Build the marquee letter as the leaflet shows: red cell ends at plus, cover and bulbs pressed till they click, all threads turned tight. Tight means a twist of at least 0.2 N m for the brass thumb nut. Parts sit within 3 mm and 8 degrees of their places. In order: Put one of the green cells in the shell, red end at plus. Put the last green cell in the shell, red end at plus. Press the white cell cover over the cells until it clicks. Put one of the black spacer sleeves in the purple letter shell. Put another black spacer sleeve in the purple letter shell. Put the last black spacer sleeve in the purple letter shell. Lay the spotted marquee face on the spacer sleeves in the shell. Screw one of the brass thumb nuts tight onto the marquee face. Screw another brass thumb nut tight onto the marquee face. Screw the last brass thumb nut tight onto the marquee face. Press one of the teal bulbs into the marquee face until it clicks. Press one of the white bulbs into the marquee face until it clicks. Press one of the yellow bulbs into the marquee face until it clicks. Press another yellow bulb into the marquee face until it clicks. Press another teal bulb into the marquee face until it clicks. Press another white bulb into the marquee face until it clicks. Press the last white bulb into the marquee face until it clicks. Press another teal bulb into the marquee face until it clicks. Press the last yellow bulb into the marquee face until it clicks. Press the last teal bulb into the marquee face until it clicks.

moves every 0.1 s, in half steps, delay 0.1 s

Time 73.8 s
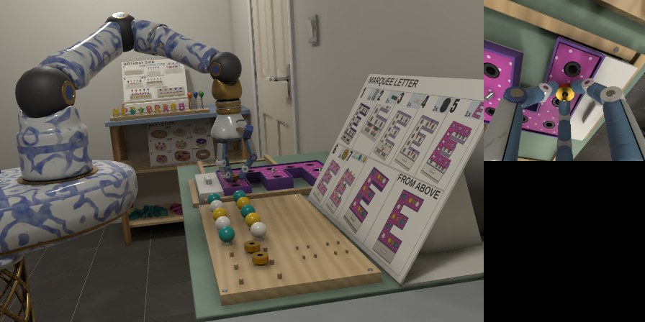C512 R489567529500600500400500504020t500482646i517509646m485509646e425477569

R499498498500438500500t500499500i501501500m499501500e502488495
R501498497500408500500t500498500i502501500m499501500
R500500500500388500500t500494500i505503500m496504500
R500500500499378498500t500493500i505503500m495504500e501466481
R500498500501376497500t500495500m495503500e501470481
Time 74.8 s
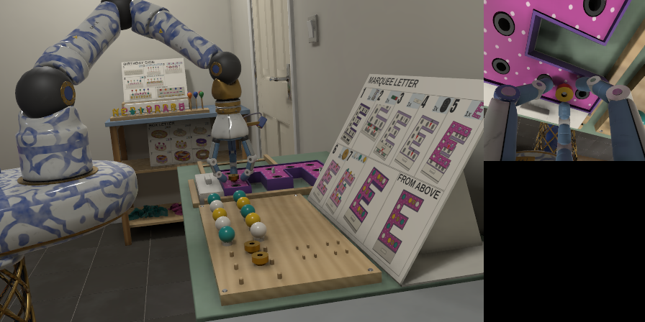C512 R489567528500600500511500401037t500473646i523513646m477513646e427464560

R502498499500380500500e510466468
R500500500500376500500
R498500501500376500500e509468466
R500498500500378500500
R500498500500378500500
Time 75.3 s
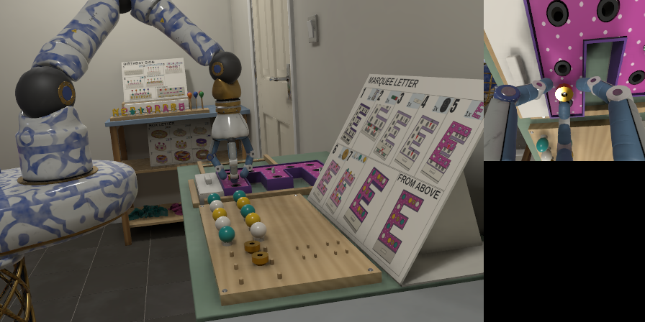C512 R489567528500600500597500477037t500473646i523514646m477513646e430453549

R502498499500378500500e514472461
R502500499500380500500
R500500500500378500500
R500498500500380500500e513478459
R500498500500378500500
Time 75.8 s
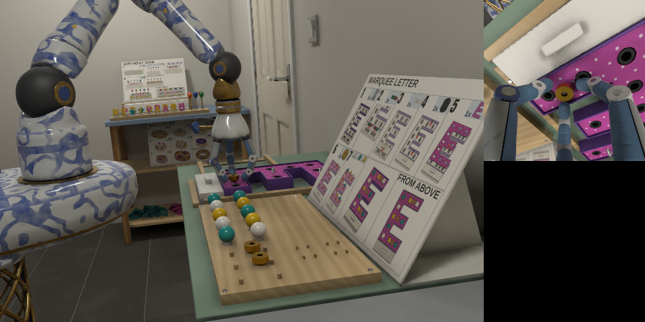C512 R489567528500600500572500570037t500473646i523514646m477513646e433447540

R500500500500378500500
R499500498500378500500e513484464
R500498500500380500500t500501500i499499500m501499500
R500500500500378500500t500503499i495497498m504498498
R502500499500380500500t500501500i499499500m501500500
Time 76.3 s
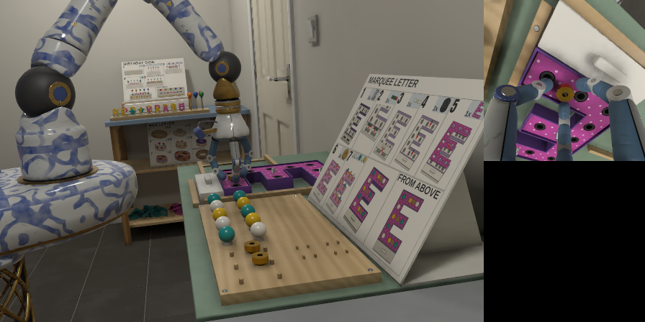C512 R489567528500600500470500595037t500473646i523514646m477513646e436442530

R499498498500400500500t500504499i495497498m505497498e508494473
R498498501500422500500t500499501i502501501m499501501
R498500501500456500500t500503499i496498499m504498499
Rt500498501i503501502m497501502
R502500499500498500500i502501501
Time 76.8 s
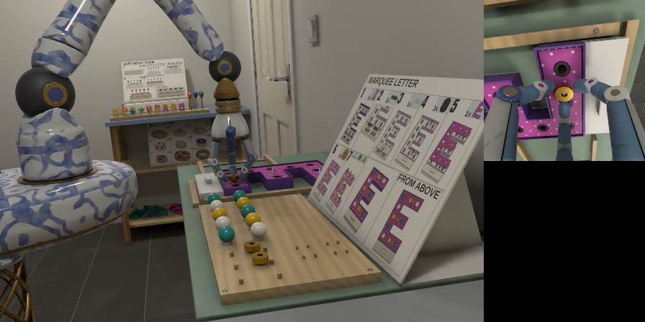C512 R489567528500600500410500544030t500476646i520512646m480512645e439440523

hold
R500500500t500502500i498499500m502499500
R498500501500502500500t500505500i496498500m505498500
R498500501500508500500t500505500i496498500
R500500500500532500500t500505500i496498500m504498500
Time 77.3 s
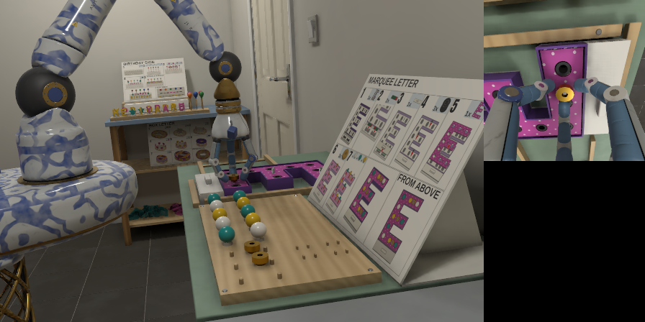C512 R489567528500600500410500543029t500477646i520511647m480511647e439440523

R500500500500562500500t500503499i496498498m504497498
R501500502500590500500t500509496i488493494m512492494e491508530
R500500500500610500500t500514493i482490490m518489489
R500500500500620500500t500514493i482490490m519488489
R500500500500620500500t500514493i481490489m518488489e485514540
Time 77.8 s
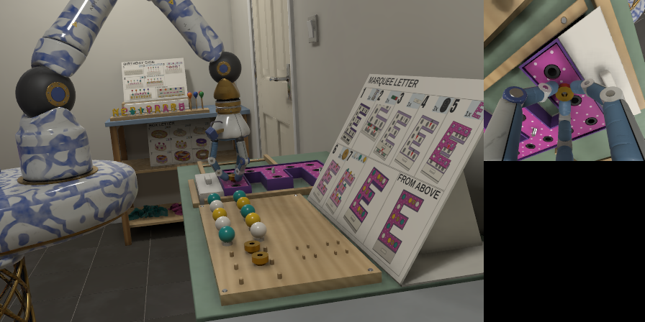C512 R489567529500600500452500588020t500482646i516508646m485510646e437442529

R500498500500620500500
R500498500500622500500t500514493
R500500500500622500500m518489489e487520543
R500500500500622500500
R500498500500622500500e485526544
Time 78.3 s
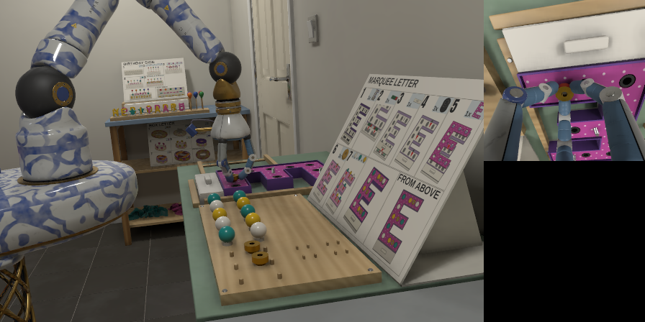C512 R489567528500600500557500582019t500482646i516508645m485509646e434446539

R500498500500622500500
R498500501500620500500
R500500500500622500500e487530541
R500500500500622500500
R500500500500622500500e487536541
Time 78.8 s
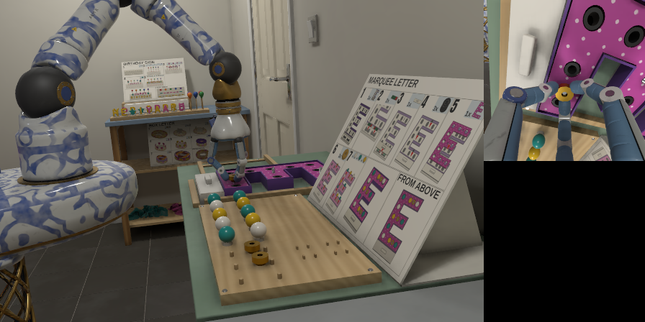C512 R489567528500600500599500485019t500482645i516508645m485509646e430453550

R500498500500622500500
R500498500500620500500e487536536
R500500500500622500500
R499500498500622500500
R499500498500622500500e490536528
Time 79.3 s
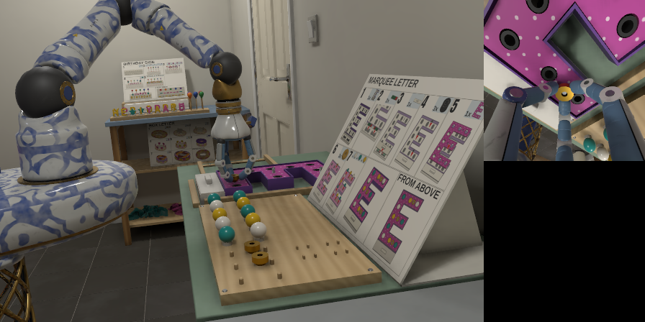C512 R489567528500600500531500405019t500482645i516508645m485509646e427463559

R499500498500624500500
R500500500500622500500e491536525
R500500500500620500500
R500498500500622500500e495534521
R499498498500618500500
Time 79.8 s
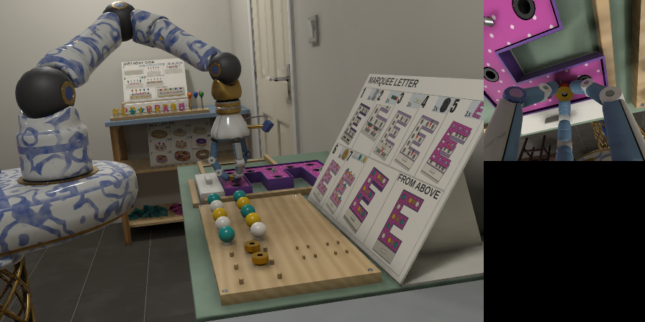C512 R489567528500600500428500430019t500482645i516508645m485509646e425472566

R499500498500602500500
R500500500501580502500t500511495i485493493m513492493e499526512
R500498500501548502500t500504499i495498498m505497498
R500498500498514501500t500499500i501500500m499500500
R499498498500474500500t500499500i501500500m499500500
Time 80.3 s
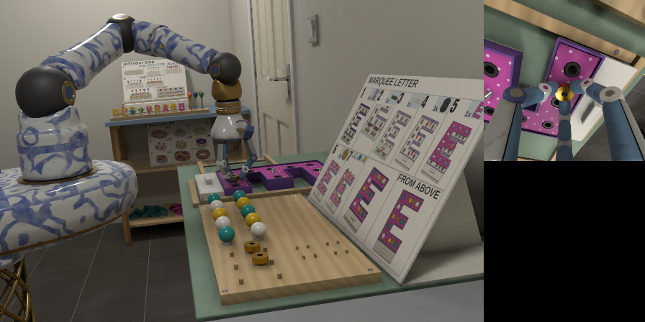C512 R489567528500600500400500504020t500482646i516508646m485509646e425478569

R500498500500438500500t500498499i501501499m499501499
R500498500500408500500t500498499i501501499m499501499
R500498500500388500500t500495500i505503500m495503500e503472485
R500498500500378500500t500495501i506503501m494503501
R500500500500376500500t500496501i504503501e504468482
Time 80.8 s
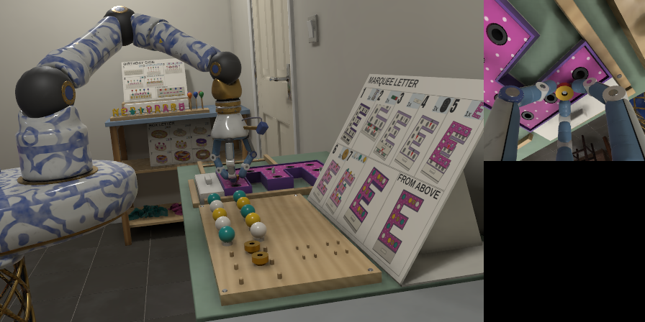C512 R489567528500600500415500447027t500478645i519510645m482511646e425473566

R500500500500378500500
R500500500500380500500t500498500m498501500e508466476
R500498500502378499500e505466475
R499498498502378499500
R500500500500376500500
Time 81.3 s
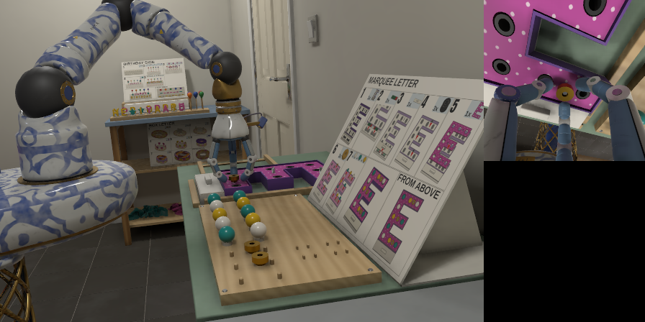C512 R489567528500600500511500401037t500473646i523513646m477513646e427464561

R500500500500380500500e509466470
R500498500500380500500
R500498500500378500500e509466466
R502498499500378500500
R501500502500380500500e512470462
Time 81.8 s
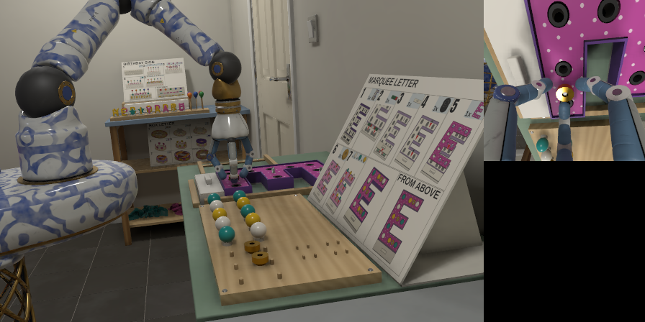C512 R489567528500600500594500467038t500473646i523513646m477514646e429455552

R500500500502378499500
R500498500500376500500e513474459
R500498500500378500500
R500500500500378500500e512478462
R499500498500378500500
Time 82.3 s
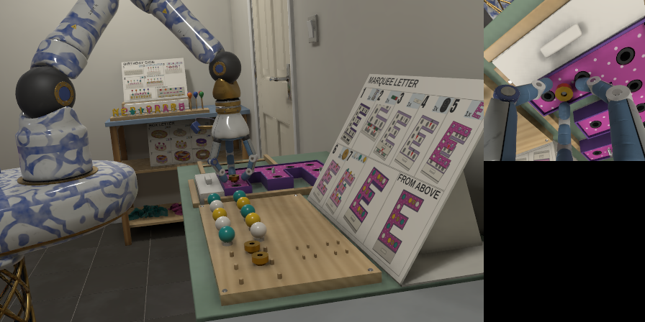C512 R489567529500600500572500570038t500473646i523513646m477514646e433447541

R500498500500378500500
R500498500500378500500e513484464
R500500500500378500500t500502500i498499500m502499500
R500500500500378500500t500503499i496498499m504498499
R500498500500382500500t500509497i488493495m512493495
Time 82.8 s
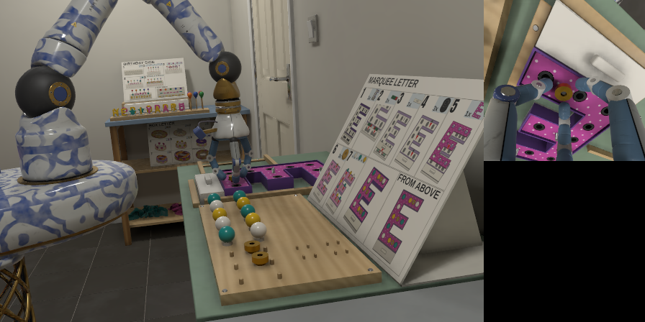C512 R489567529500600500469500595037t500473646i523513646m477514646e436443531

R500498500500396500500t500501500i498499500m502499500
R500500500500420500500t500507498i491495497m508495497e506494481
R500500500500454500500t500497502i505503503m495503503
R500500500i506503502
Rt500495502i508503502m494504502
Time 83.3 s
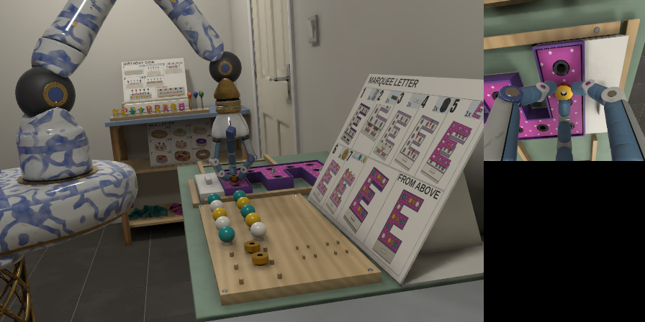C512 R489567529500600500410500544023t500479645i516510645m484509644e439441524

Rt500498501i503501501m498501501
Rm499500500
Ri499499500
Rt500506500i494497500m505497500
R501502497500502500500
R501502497500520500500t500506500i495497500
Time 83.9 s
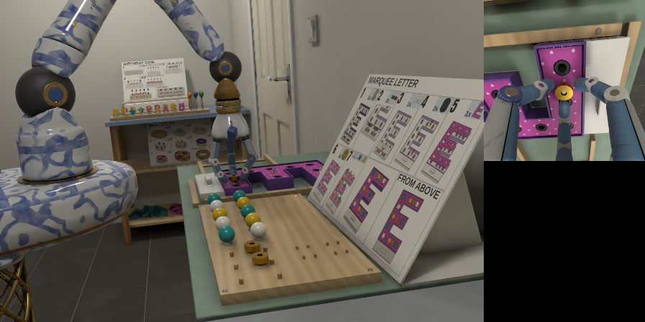C512 R489567529500600500410500543031t500477647i521512647m479512647e439441524

R502502499500546500500t500504498i494497497m505497498
R500500500500576500500t500508496i490494494m510494495
R500500500500602500500i490495495e487508532
R500498500500616500500t500508497i490494495m509493495
R500498500500622500500t500511495i486492493m513491493
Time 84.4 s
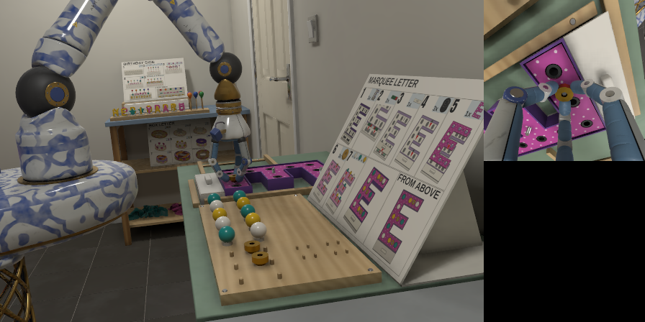C512 R489567528500600500443500582020t500482646i516509646m485510646e438442528

R500498500500620500500t500512495i485492493e486516541
R500500500500622500500
R500498500500620500500t500511495i487493493m511491493
R499498498500622500500t500510496i488493494m510491494e487522543
R500500500500622500500t500509496i489494494m509492494
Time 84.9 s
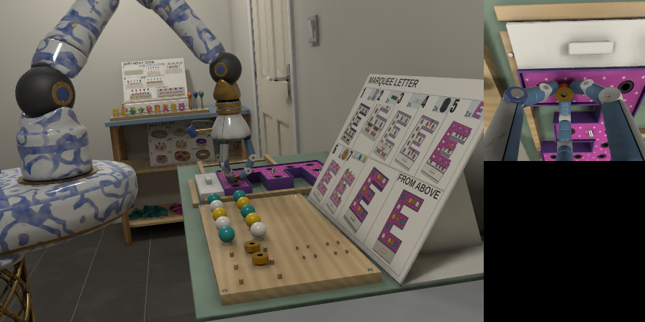C512 R489567528500600500548500588019t500482646i515509646m485510646e434446538

R500500500500622500500t500508496i490494495m508492495
R502500499500620500500t500508497i491495496m508493496e486530541
R500500500500622500500
R500500500500622500500
R499500498500624500500i492495496e489534540
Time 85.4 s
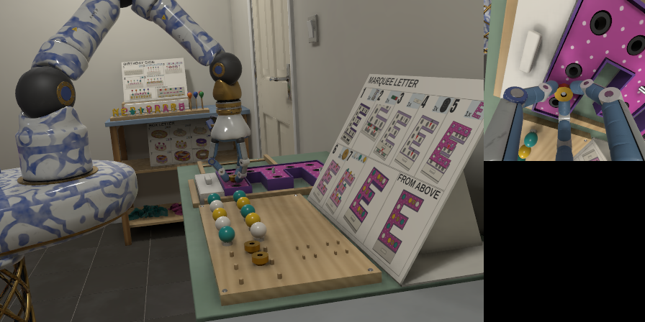C512 R489567528500600500599500485020t500482647i515509646m484509646e430455551

R500500500500620500500t500507497i493496496m507494496
R500500500500622500500t500506497i494497497m505495497e490538537
R500500500500620500500i495497497m504495497
R500500500500622500500t500505498i495497498e491538530
R500500500500622500500t500507497i493496497m507494496
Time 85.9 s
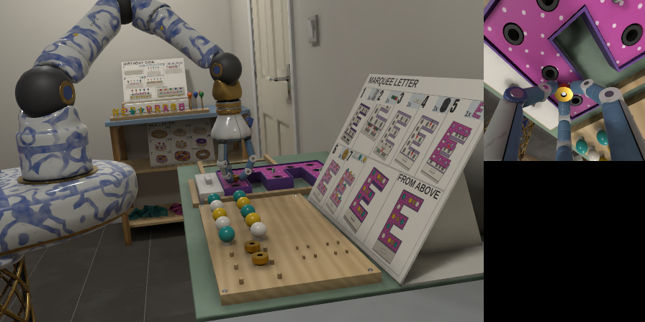C512 R490567528500600500541500409020t500482646i515509646m484509646e428462559

R500500500500622500500t500509496i491494495m510492495e492536527
R500500500500622500500i490493495
R500500500500622500500e494536523
R499500498500620500500
R500500500500622500500e496534518
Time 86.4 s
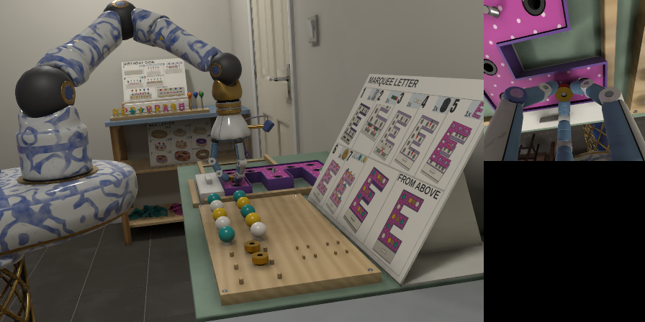C512 R490568528500600500437500423020t500482646i515509646m484509646e426471565

R502500499500612500500i491494495m509492495
R500500500500592500500
R500498500500564500500t500504498i496497498m504496498e497518508
R500498500500532500500t500499500i499500500m500500501
R500496500500494500500i501501500m499501500
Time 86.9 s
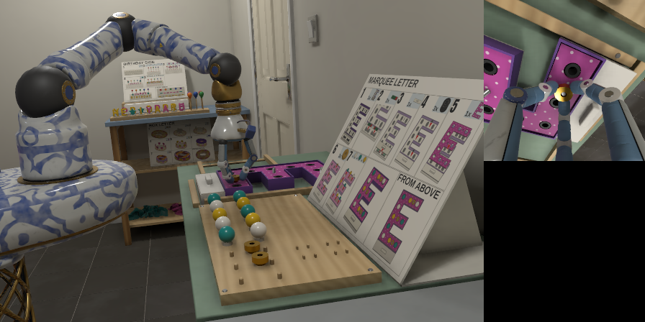C512 R490568528500600500400500503021t500481646i516509646m484509646e425478569

R501496497500456500500t500499500i501501500m498501500
R501496497500422500500t500498499i502501499m498501499e503480489
R500498500500396500500t500497500m498501500
R498500501500382500500t500494500i506503500m495503500e503470485
R500500500500378500500
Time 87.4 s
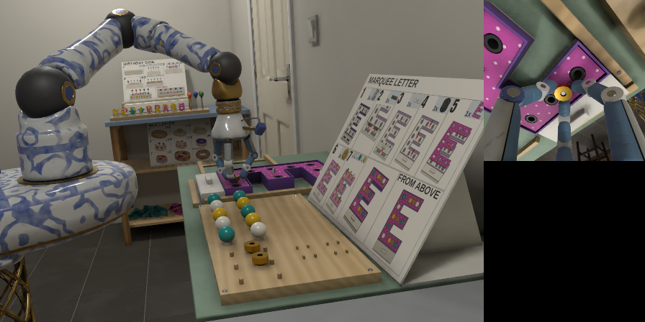C512 R490567528500600500410500456026t500478646i518510646m482510646e425474567

R500500500500378500500e507466478
R500498500500376500500m498501500
R500498500500376500500i501501500e504468478
R500498500500378500500
R500500500500380500500e507466474
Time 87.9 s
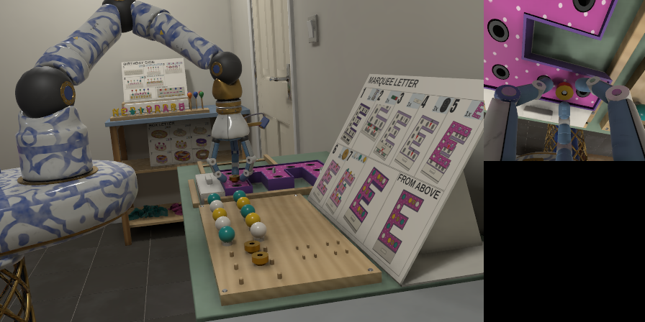C512 R490567528500600500501500400037t500473646i523513646m477513647e427465561

R500500500500378500500
R500500500500378500500e508464469
R500498500502378499500
R499498498502376499500e510466463
R501498497500378500500
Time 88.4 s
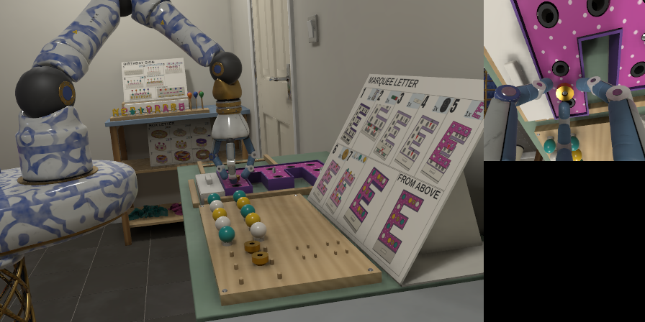C512 R489567528500600500590500456037t500473646i523514646m477513647e429456553

R502500499499378498500
R501498502500378500500e511472460
R500498500500378500500
R500500500500378500500
R500500500500378500500e514478461
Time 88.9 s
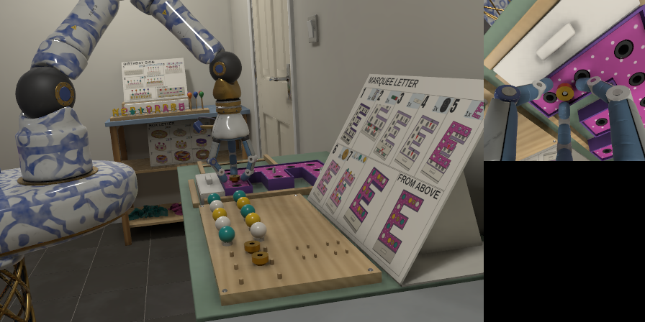C512 R490567528500600500579500561037t500473646i523514646m477513647e432448542

R500498500500378500500
R500498500500380500500
R500498500500378500500e513484464
R500500500500378500500t500501499i498499499m502499499
R500500500499378498500t500508497i490494496m510494496
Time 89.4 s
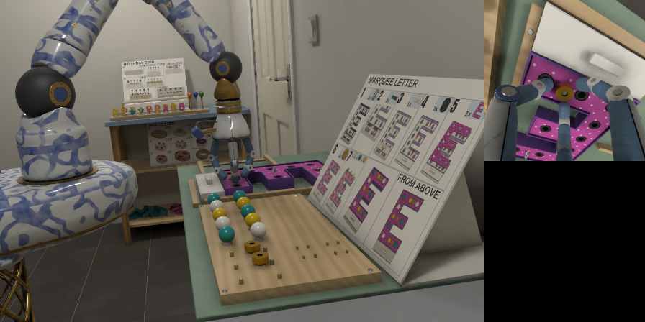C512 R490567528500600500469500595037t500473646i523514646m477513647e437442530

R500500500500388500500t500501500i498499500m503499500
R498498501500408500500t500507498i491494496m510494496e507494478
R500498500500438500500t500513495i484490492m517490491
R500500500500472500500t500498502i504502502m496502502
Rt500494503i507505504m493505503
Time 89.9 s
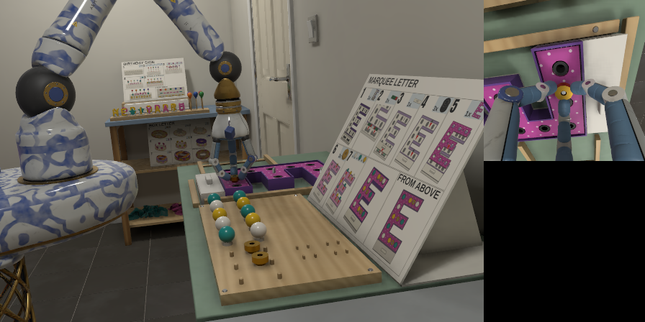C512 R489567528500600500411500545020t500481644i515508643m485508644e439441524

Rt500493503i508505504m493505503
Rt500497501i504502502
Ri501500500m499501500
Rt500505499i496497499m503498499
R500502500500502500500t500507499i494496499m505497499
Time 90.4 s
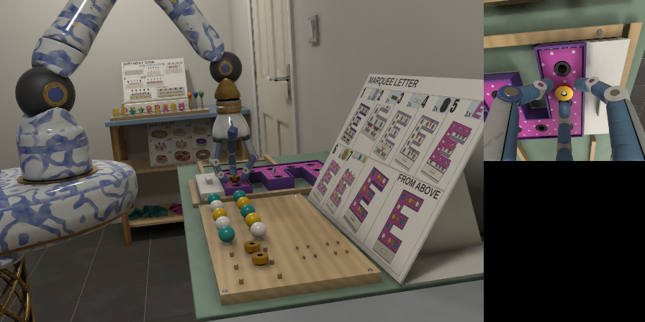C512 R490567528500600500410500543035t500475647i522513647m478513647e439441524

R500504500500508500500
R500502500500532500500t500504500i496498500m504498500
R500500500500560500500t500501500i499500500m501500500
R500500500500590500500t500507497i490495495m508495496
R501500502500610500500t500513493i481490489m516490490e487512536
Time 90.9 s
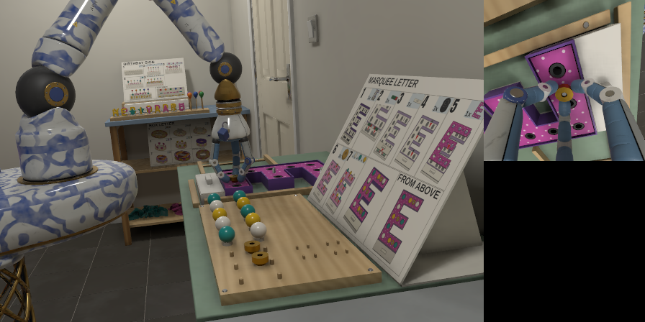C512 R490567528500600500427500568023t500481647i517509647m483511646e439441526

R500500500500622500500t500515492i479489487m518488489
R500498500500622500500i481490489m516489490
R500498500500620500500t500515492i481489488m516488490e486516541
R502498499500620500500m517488489
R500498500500622500500i480489487e485522544
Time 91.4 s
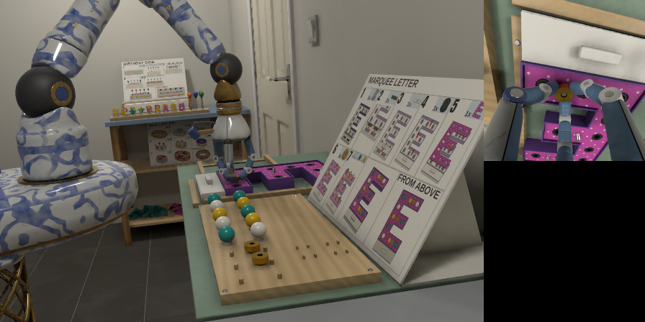C512 R490568528500600500527500596019t500483646i515508646m485510645e435445535

R500498500500622500500
R500498500500620500500
R500498500500620500500t500516492i480488487m518487489e486526541
R499498498500620500500
R500498500500622500500e486532541
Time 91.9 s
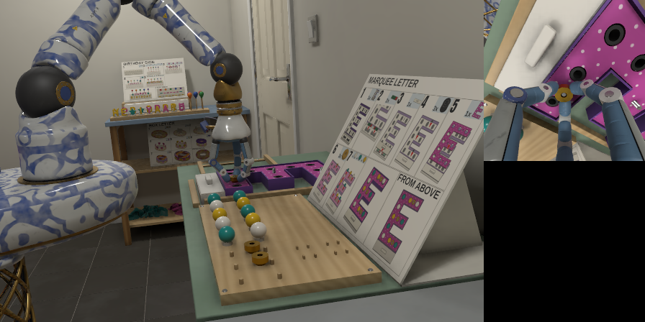C512 R490568528500600500598500519018t500483646i514508645m485510645e432451546

R499498498500624500500
R500498500500622500500e486534537
R499498498500622500500i481488488m517487489
R500498500500622500500e488536533
R500498500500620500500
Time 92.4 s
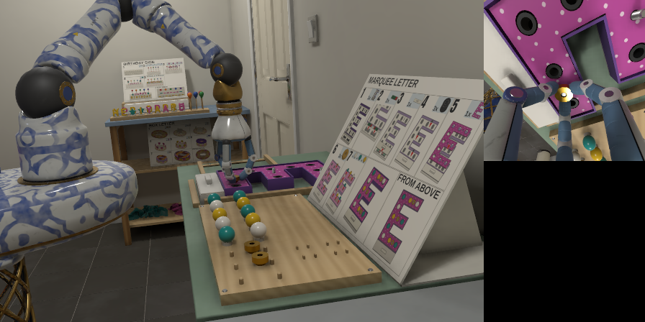C512 R490568528500600500560500420019t500482646i515508645m485510645e429460556

R500498500500622500500e491536530
R499498498500622500500
R500498500500624500500t500515492i481489488m516487489e492538527
R500498500500622500500
R500498500500620500500
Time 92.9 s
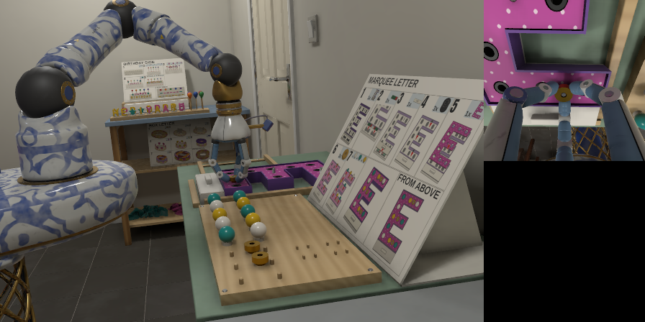C512 R490568528500600500455500411019t500482646i514508645m485509645e427469564

R502498499500622500500e496532518
R502496499500618500500
R500496500500602500500
R500498500500580500500t500512495i486491492m512490493e497522511
R500496500500546500500t500504498i495497498m504496498
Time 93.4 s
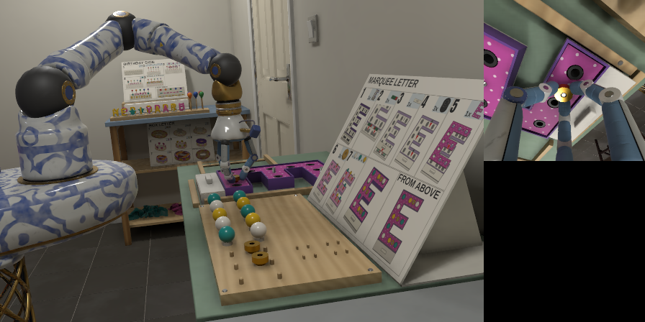C512 R490568528501600500400501491019t500482646i514509645m485509645e425476568

R500494500500514500500t500499500i501500500m500501500
R500494500500474500500t500499500i501501500m499501500
R502494499500438500500t500499499i501501499m499500499
R500496500500406500500t500498499i501501499m498501499e504476486
R500498500498388501500t500495500i505502500m495502500
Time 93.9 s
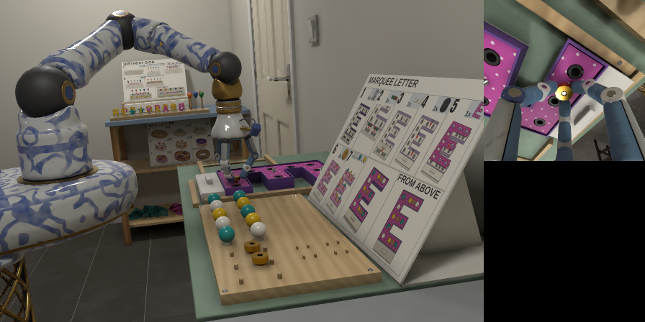C512 R490567528500600500403500475024t500480646i517510646m483510645e425476568

R500500500500380500500t500494501i506503501m494503501e505472484
R499500498500378500500m496502501
R499500498500378500500m498501501
R500498500500376500500t500499500i502501500e504466478
R500498500500378500500t500499500
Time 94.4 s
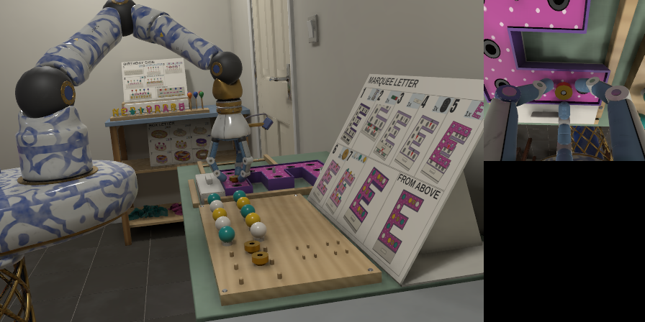C512 R490567528500600500478500403036t500474646i522513646m477513646e426468563

R500500500500378500500
R500500500500380500500e508464473
R500498500500380500500
R498498501500378500500e508466469
R500500500500376500500
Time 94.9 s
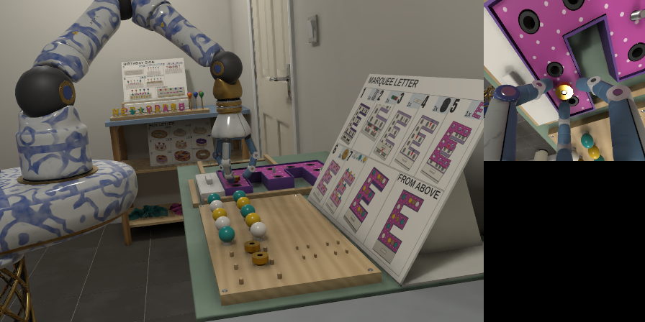C512 R490567528500600500584500446037t500473646i523514646m477513646e429457554

R500500500500378500500e510468463
R500498500500380500500
R500498500500380500500e512472462
R500498500500378500500
R500500500500378500500
